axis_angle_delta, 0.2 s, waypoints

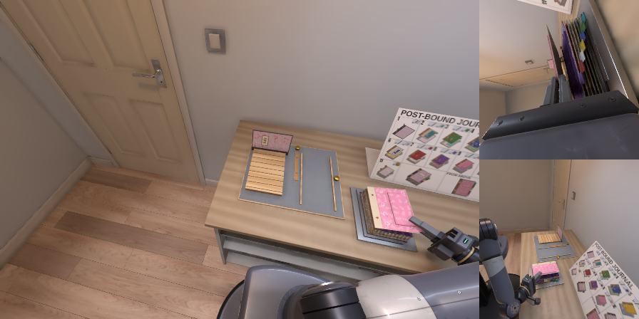R 403 -327 89, 65 75 -12, 1 -17 -99, 5. Base. Camera 15 169 732, 62 14 -77, 22 -97 0

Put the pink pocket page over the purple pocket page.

position: 0.0 0.0 -0.7; rotation: 0.97 -0.17 -0.15 0.1; gripper: 0.0
base: 0.0 0.0 0.0
